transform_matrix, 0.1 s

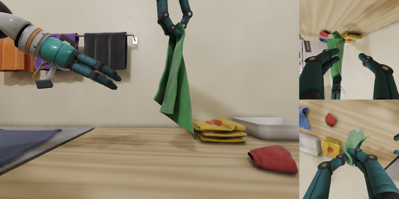R 542 -31 1143, 23 -17 -96, -32 92 -24, 0, tips 0 -8 146, 12 4 147, -12 5 147. L 509 147 1005, 57 -71 -41, 81 57 12, 47, tips 0 32 146, 12 -32 147, -12 -32 147. Base. Head 6 0. Camera 182 9 956, 100 10 0, 10 -100 0
right matrix: -0.920 -0.319 0.228 0.542 -0.359 0.918 -0.167 -0.031 -0.156 -0.236 -0.959 1.143; gripper: 0.000; thumb: 0.000 -0.008 0.146; index: 0.012 0.004 0.147; middle: -0.012 0.005 0.147
left matrix: -0.151 0.811 0.565 0.509 0.403 0.573 -0.714 0.147 -0.903 0.120 -0.414 1.005; gripper: 0.047; thumb: 0.000 0.032 0.146; index: 0.012 -0.032 0.147; middle: -0.012 -0.032 0.147
base: 0.000 0.000 0.000
head: 0.098 0.000

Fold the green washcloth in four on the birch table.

right matrix: -0.947 -0.236 0.217 0.551 -0.278 0.942 -0.187 -0.024 -0.161 -0.237 -0.958 1.145; thumb: 0.000 0.010 0.137; index: 0.012 -0.010 0.140; middle: -0.012 -0.009 0.140
left matrix: -0.146 0.797 0.587 0.516 0.342 0.597 -0.726 0.140 -0.928 0.095 -0.360 0.997; gripper: 0.043; thumb: 0.000 0.028 0.145; index: 0.012 -0.029 0.146; middle: -0.012 -0.029 0.146
